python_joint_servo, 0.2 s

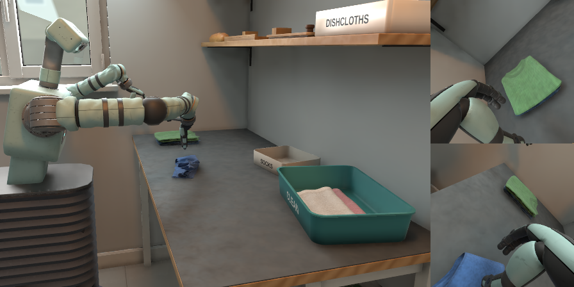R joints 102 25 -77 66 122 -67 -6, 571 93 878, -1 -10 -100, 14 98 -10, 45, tips 13 10 104, 18 68 105, 4 68 105. L joints -11 81 49 114 106 -98 55, 423 506 982, 0 0 -100, -98 -20 0, 56, tips 12 -5 105, 18 -74 105, 4 -74 105. Torso joints 161. Base. Camera 272 -1450 1272, 26 94 -24, 96 -27 0
right.servo_j([1.777, 0.438, -1.343, 1.145, 2.135, -1.172, -0.104])
right.gripper.move(0.045)
right.move_thumb(0.013, 0.010, 0.104)
right.move_index(0.018, 0.068, 0.105)
right.move_middle(0.004, 0.068, 0.105)
left.servo_j([-0.194, 1.406, 0.847, 1.994, 1.850, -1.708, 0.964])
left.gripper.move(0.056)
left.move_thumb(0.012, -0.005, 0.105)
left.move_index(0.018, -0.074, 0.105)
left.move_middle(0.004, -0.074, 0.105)
torso.move(0.161)
base.move(0.000, 0.000, 0.000)

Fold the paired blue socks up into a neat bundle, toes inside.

right.servo_j([1.740, 0.352, -1.322, 1.022, 2.159, -1.220, -0.239])
right.move_middle(0.004, 0.069, 0.105)
left.servo_j([-0.194, 1.406, 0.847, 1.995, 1.851, -1.709, 0.965])
left.move_middle(0.004, -0.073, 0.105)
